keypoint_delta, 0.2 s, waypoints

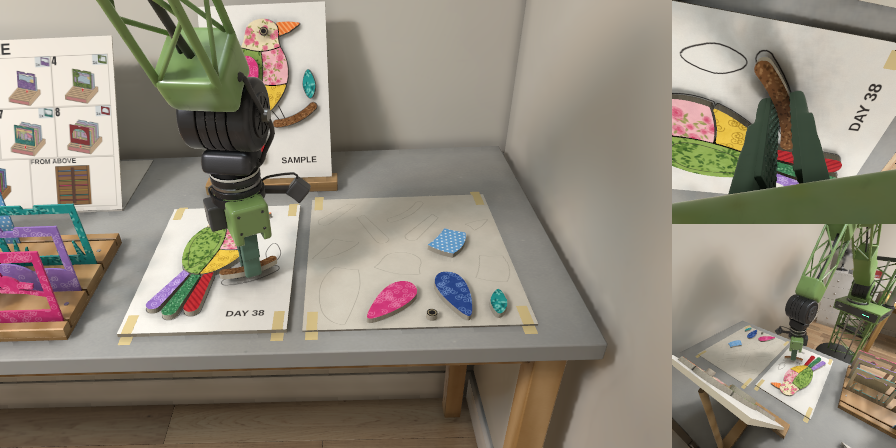R -142 490 612, 0 100 0, 40 0 -91, 13. Camera 503, -2 56 83, 100 4 0

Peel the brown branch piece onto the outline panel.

R500507501501500496498500505
